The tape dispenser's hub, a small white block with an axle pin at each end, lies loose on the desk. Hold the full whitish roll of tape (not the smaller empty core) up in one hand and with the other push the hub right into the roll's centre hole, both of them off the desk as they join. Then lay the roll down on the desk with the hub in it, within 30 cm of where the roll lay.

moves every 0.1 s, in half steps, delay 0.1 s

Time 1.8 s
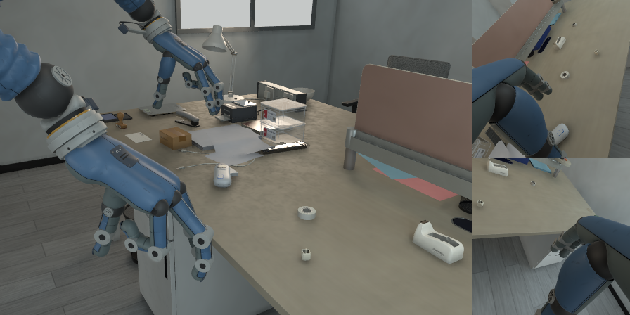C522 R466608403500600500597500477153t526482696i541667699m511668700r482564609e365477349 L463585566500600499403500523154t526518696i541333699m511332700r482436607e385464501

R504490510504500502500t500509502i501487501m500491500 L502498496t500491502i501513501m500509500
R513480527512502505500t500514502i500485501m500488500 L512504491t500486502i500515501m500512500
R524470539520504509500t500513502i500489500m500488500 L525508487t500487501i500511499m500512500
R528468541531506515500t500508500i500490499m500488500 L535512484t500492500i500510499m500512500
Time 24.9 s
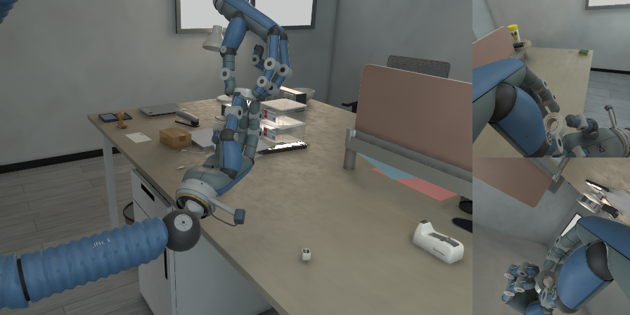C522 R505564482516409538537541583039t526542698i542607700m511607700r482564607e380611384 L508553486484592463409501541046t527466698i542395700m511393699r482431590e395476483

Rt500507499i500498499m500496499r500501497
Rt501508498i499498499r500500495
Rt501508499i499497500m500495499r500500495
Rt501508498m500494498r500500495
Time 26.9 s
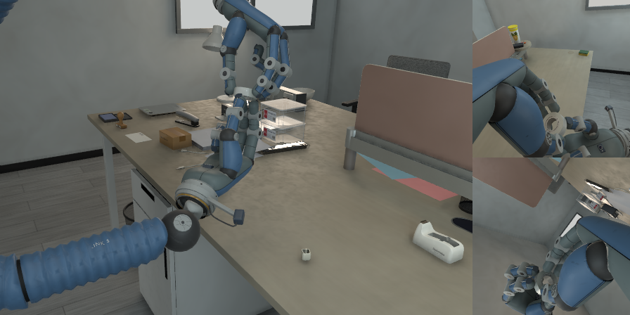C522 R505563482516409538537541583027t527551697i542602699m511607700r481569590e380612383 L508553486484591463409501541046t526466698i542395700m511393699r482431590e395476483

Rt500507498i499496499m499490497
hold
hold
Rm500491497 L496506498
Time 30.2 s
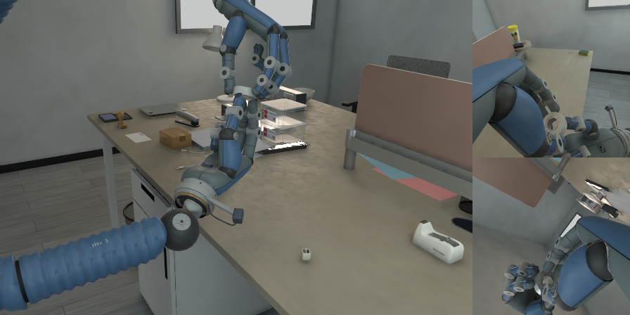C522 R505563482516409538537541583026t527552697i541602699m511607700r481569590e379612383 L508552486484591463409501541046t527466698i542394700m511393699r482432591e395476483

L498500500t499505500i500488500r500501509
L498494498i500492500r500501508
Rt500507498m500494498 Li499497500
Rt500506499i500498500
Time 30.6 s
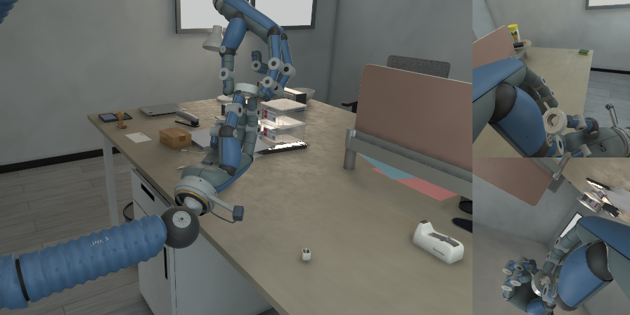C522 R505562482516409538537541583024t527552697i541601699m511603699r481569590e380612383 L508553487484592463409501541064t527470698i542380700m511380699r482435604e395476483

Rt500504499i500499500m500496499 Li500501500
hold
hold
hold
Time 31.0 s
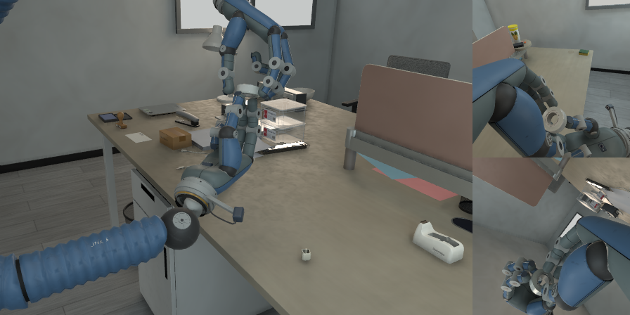C522 R505562482516409538537541583022t527553697i541601699m511600699r481569590e380612383 L508553487484592463409501541064t527471698i542380700m511380699r482436607e395476483

hold
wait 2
L498496496t500497500i500503500m500503500
L498494494i500501500m500501500r500500499
Ri500498499 L500492492t500497500i500503500m500502500r500499500
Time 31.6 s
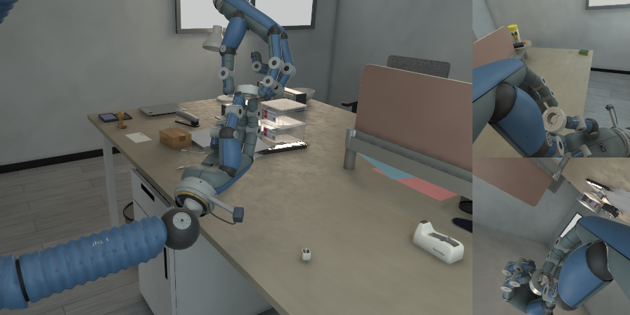C522 R505562482516409538537541583021t527553696i541602699m511600699r481569590e380612383 L508553487484592463409501541062t527469698i542381700m511382699r482436607e395476483

L500492492i500501500
L500492492t500495499i500503500m500502500r500500498
L500492492t500496500i500505500m500504500r500501500
Rt501504499 Lt500496500
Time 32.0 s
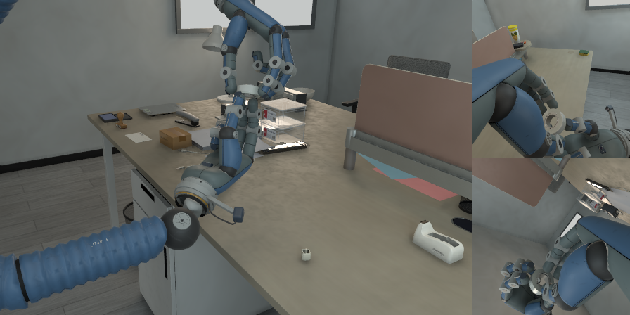C522 R505562482516409538537541583021t527553696i541602699m511600699r481569590e380612383 L509552486484592463409500541056t527465698i542384700m511383699r482435605e395476483

L498492494t500497500i500505500m500504500r500500501
Lt500497500i500505500m500504500
Rt500502500 Lt500501500i500501500m500504500
Rt500501500i500498500 Lm500504500
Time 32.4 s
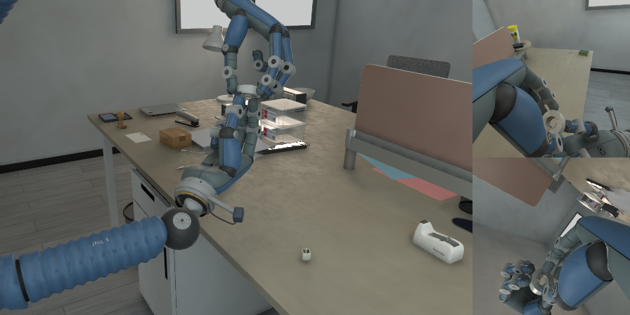C522 R505562482516409538537541583021t527553696i542602699m511599699r481569590e380612383 L509552485484592463409501541049t527464698i542389700m511388699r482436606e395476483

Rt501500500i500499500m500501500 Li500499500m500505500
Rt500501500i500499500
Rt500503500i500498500m500499500 Lm500505500
Rt500501500i500499500m500499500 Lt500495499i500503499m500502499
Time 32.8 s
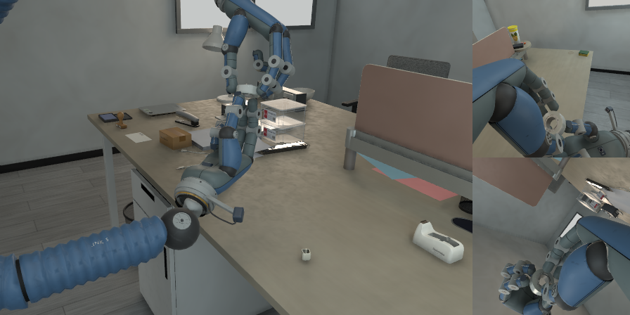C522 R505562482516409538537541583022t527553697i542601699m511600699r481569590e380612383 L509552485484592463409501541050t527466698i542388700m511390700r482436606e395476483

Rt501502499 Lt500490499i499505499m500504498r500499496
Rt501503499 Lt501485498i499507499m500507497r500500495
Ri500499499m500499499 Lr500500495
Rt500502499r500500501 Lr500500495
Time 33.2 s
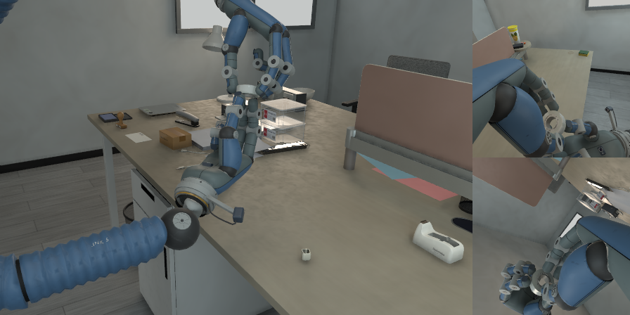C522 R505562482516409538537541583022t527553697i542601699m511600699r481569590e380612383 L509552485484592463409501541047t527463698i541391700m511390700r482435602e395476483

Rt500498500i500501500m500502500r500498507 Lt501486498i500506499r500500495
Rt500493501i500504501m500505501r500497512 Lm500508498r500499496
Rt500491501i500505501m500506501r500500511 Li499507499r500499496
Rt500491502r500499509 Lr500499496
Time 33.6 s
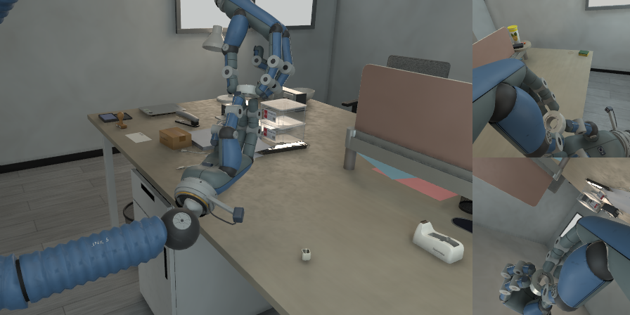C522 R505562482516409538537541583028t527549697i542604699m511603699r482566600e380612383 L509552485484592463409501541047t527463698i542391700m511390700r482434596e395476483

Rt500494501r500498505 Lt501486497m500509497r500499496
Rt500496500r500498503 Lt501485497i499507498r500499497
Lr500498498
Rt500501500 Lr500498498
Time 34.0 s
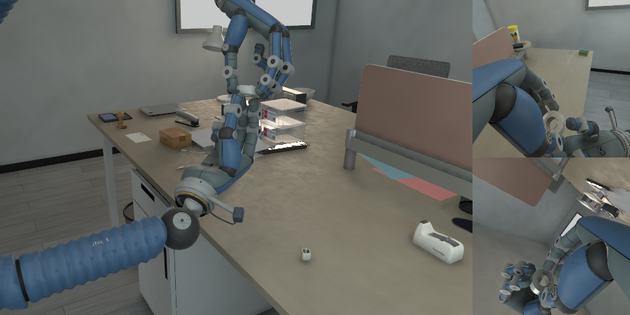C522 R505562482516409538537541583039t526541698i542606700m511606699r482564606e380612383 L509552485484592463409501541047t527463698i542391700m511390700r482433592e395476483

Rt500502500
hold
Rt500501500
hold
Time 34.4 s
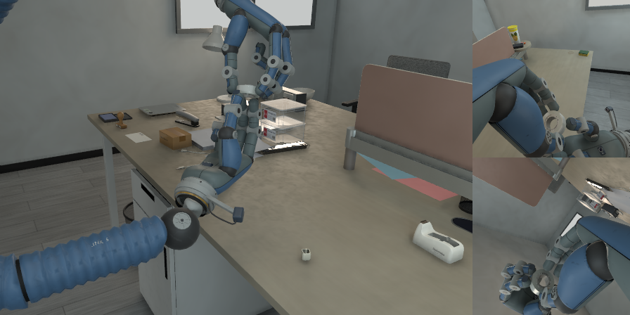C522 R505562482516409538537541583037t527543698i542606700m511606699r482564607e380612383 L509552485484592463409501541047t527463698i542391700m511390700r482431590e395476483

hold
hold
hold
R496498498
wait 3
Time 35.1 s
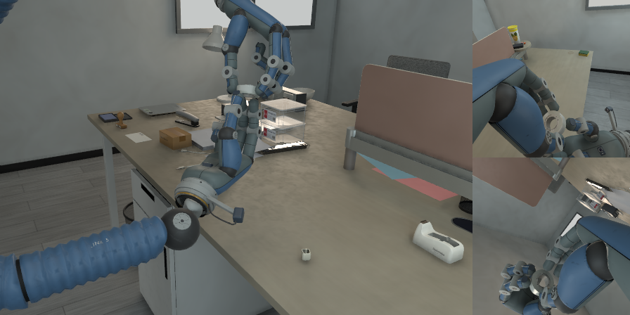C522 R505563482516409538537541583037t527543698i542606700m511606699r482564607e380612383 L509552485484592463409501541047t527463698i542391700m511390700r482431590e395476483

hold
R496496496
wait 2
L498494498
L496494500
L496492500502502502500
L494494502504502504500
L492496504504504506500
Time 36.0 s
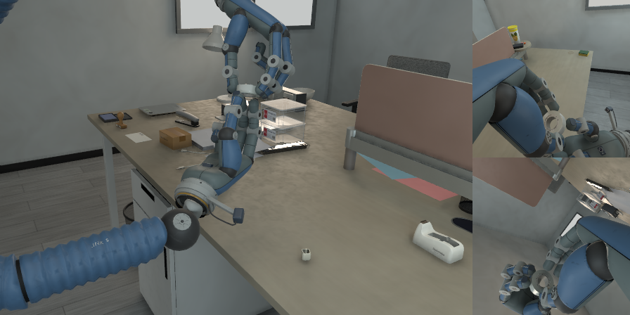C522 R505563482516409538537541583037t527543698i542606700m511606699r482564607e379612383 L509551485484592463409500541047t527463698i542391700m511390700r482431590e395476483

L490500504504504508500
L490500504
L492500500502502504500
L492500498
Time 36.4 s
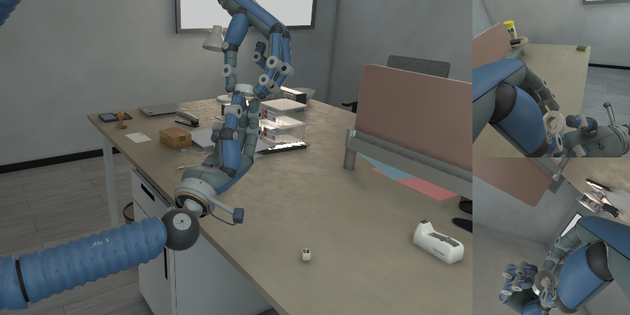C522 R505563482516409538537541583037t527543698i542606700m511606699r482564607e379612383 L508551486480592466410496543047t527463698i542391700m511390700r482431590e397478484

L492500496
L494500496
L496500496
L496500496
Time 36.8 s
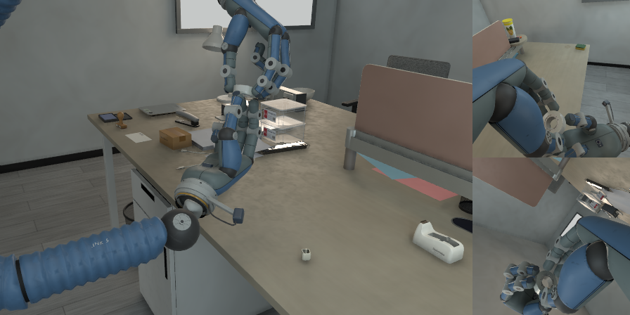C522 R505563482516409538537541583037t527543698i542606700m511606699r482564607e379612383 L507552486479592466410495543046t527463698i542391700m511390700r482431590e397478483

hold
hold
Rm500501501
hold
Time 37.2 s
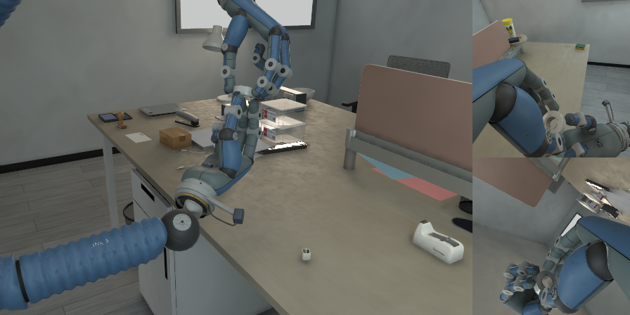C522 R505563482516409538537541583037t527543698i542606700m511606699r482564607e379612383 L507552486479592467410495543046t527463698i542391700m511391700r482431590e397478483

hold
hold
hold
hold
hold
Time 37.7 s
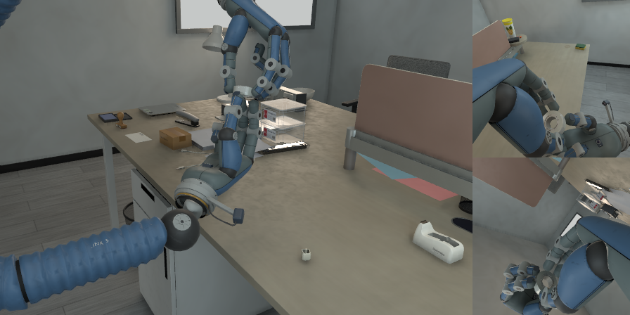C522 R505563482516409538537541583037t527543698i542606700m511606700r482564607e379612383 L507552486479592467410495543046t527463698i542391700m511391700r482431590e397478483

L496498498496500502500
L496500500494500502500
L498502500492500504500
L498502500492500504500
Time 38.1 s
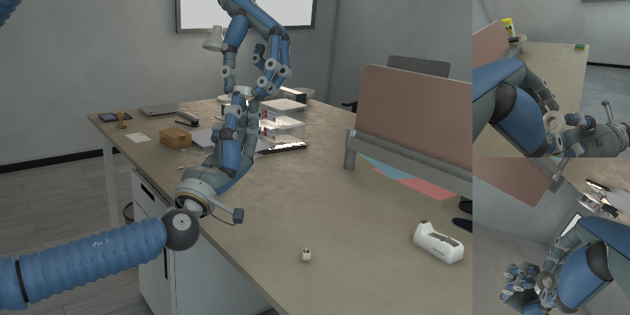C522 R505563482516409538537541583037t527543698i542606700m511606699r482564607e379612383 L507552486478591465410495544046t527463698i542391700m511391699r482431590e397478484

L498502498
L496500498496500500500
hold
Rm500502501
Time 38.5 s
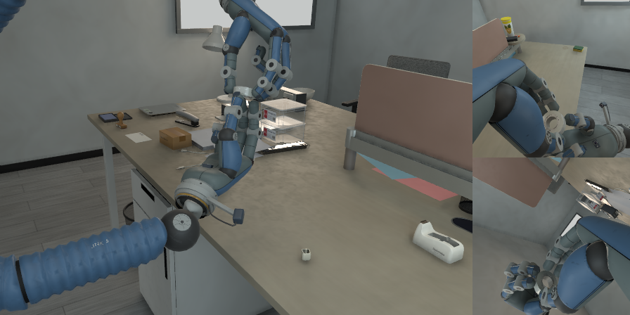C522 R505563482516409538537541583037t527543698i542606700m511606699r482564607e379612383 L507553486476590462410495544046t527463698i542391700m511391699r482431590e399479486

hold
hold
hold
hold
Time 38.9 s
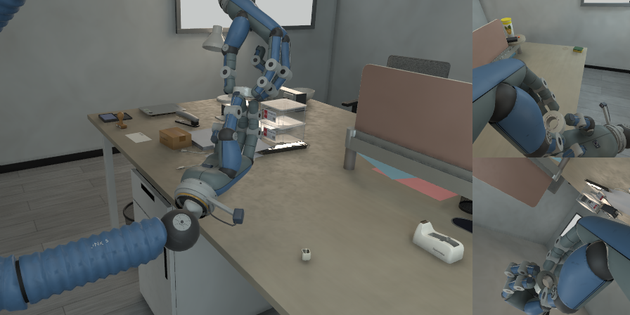C522 R505563482516409538537541583037t527543698i542606700m511606700r482564607e379612383 L507553486477590462410495544046t527463698i542391700m511391699r482431590e399479486

hold
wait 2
Rm501501501 Lt500489498i499504499m500505499r500501504
Lt499497499i500498500m500498500r500502508
Lt499502500i500494500m500494500r500505512
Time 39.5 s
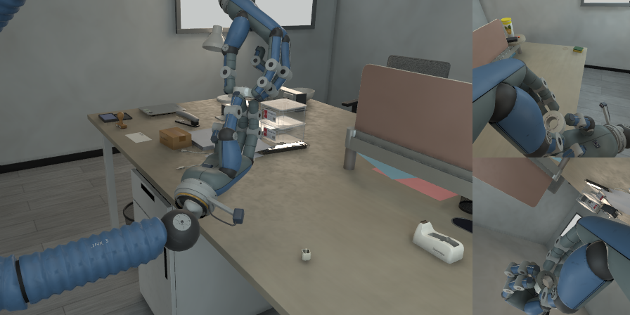C522 R505563482516409538537541583037t527543698i542606700m511607700r482564607e379612383 L507553486477590462410495544047t527463698i542391700m511390699r482432592e399479486

Lt499503500i500494500m500494500r500503511
Rm499499500 Lt499503500i499495500m500495500r500501508
Rm499499499 Li500498500m500498500
hold
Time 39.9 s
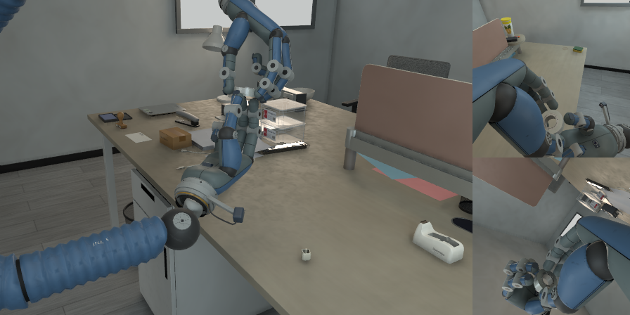C522 R505562482515409538537541583037t527543698i542606700m511607700r482564607e380612383 L507553486477589462410495544056t526466698i542384700m511383699r482436606e399479486

Lm500501500
hold
hold
hold
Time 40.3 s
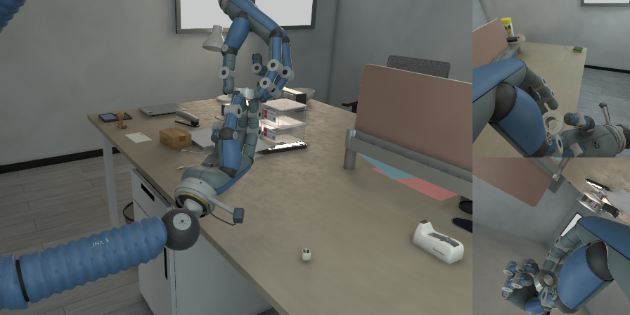C522 R505563482516409538537541583037t527543698i542606700m511606700r482564607e379612383 L507553486477589462410495544057t526466698i542384700m511384699r482435606e399479486

hold
hold
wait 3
L496496496510500494500
L494494494517498485500
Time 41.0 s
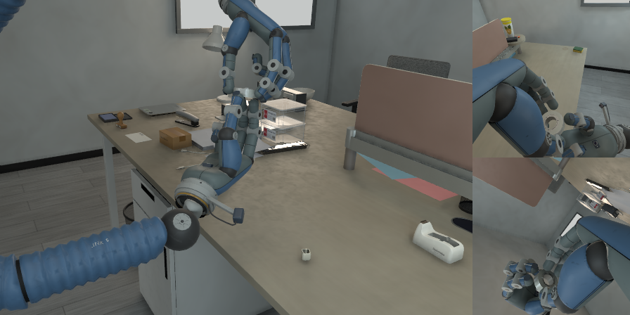C522 R505563482516409538537541583037t527543698i542606700m511606700r482564607e379612383 L507553486477589462410495544057t526466698i542384700m511384699r482435606e399479486

L490490490525498479500
L488488491525498477500
L490490492519498483500
hold
